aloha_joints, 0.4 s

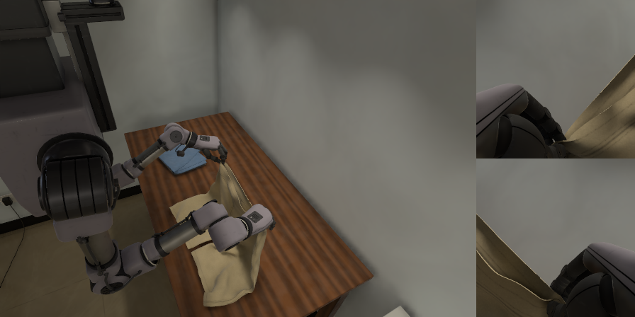R joints -9 -7 126 19 -60 -27, 469 -177 267, 39 16 -91, 84 33 42, 0, tips 15 49 120, 22 61 126, 5 58 126, -11 53 122, -29 54 109. L joints -9 -10 126 18 -61 -29, 472 167 268, 39 -16 -91, -84 35 -42, 0, tips 16 -47 121, 21 -58 125, 5 -57 125, -11 -51 122, -29 -53 109. Torso joints 593. Base. Camera 130 -641 1015, 36 68 -64, 90 -44 4
[-0.153, -0.170, 2.200, 0.316, -1.069, -0.513, 0.00, 0.016, -0.047, 0.121, 0.021, -0.058, 0.125, 0.005, -0.057, 0.125, -0.011, -0.051, 0.122, -0.029, -0.053, 0.109, -0.166, -0.126, 2.207, 0.332, -1.051, -0.477, 0.00, 0.015, 0.049, 0.120, 0.022, 0.061, 0.126, 0.005, 0.058, 0.126, -0.011, 0.053, 0.122, -0.029, 0.054, 0.109, 0.593, 0.000, 0.000, 0.000]

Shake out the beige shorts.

[-0.204, -0.177, 2.248, 0.321, -1.072, -0.525, 0.00, 0.019, -0.069, 0.109, 0.020, -0.040, 0.117, 0.005, -0.048, 0.121, -0.011, -0.051, 0.122, -0.029, -0.052, 0.109, -0.217, -0.132, 2.255, 0.337, -1.051, -0.486, 0.00, 0.019, 0.068, 0.110, 0.020, 0.041, 0.118, 0.005, 0.048, 0.121, -0.011, 0.053, 0.122, -0.030, 0.054, 0.109, 0.593, 0.017, 0.000, 0.000]
